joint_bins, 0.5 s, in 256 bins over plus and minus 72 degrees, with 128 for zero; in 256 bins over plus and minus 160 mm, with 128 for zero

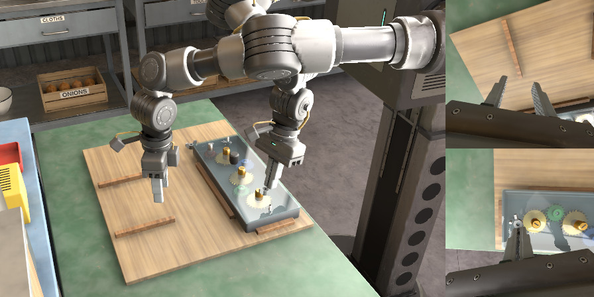R joints 93 -19 -111 98 -70 -12 7, 387 111 107, 20 7 -98, 34 -94 0, 3. L joints 94 -7 -129 49 -61 28 -51, 640 64 113, 0 0 -100, -40 -92 0, 46. Torso joints 744. Base. Camera 772 912 791, -26 -79 -56, -95 31 0

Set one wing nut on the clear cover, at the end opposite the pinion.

126 124 127 123 128 128 127 0 128 128 128 128 128 128 128 107 128 128 128 128
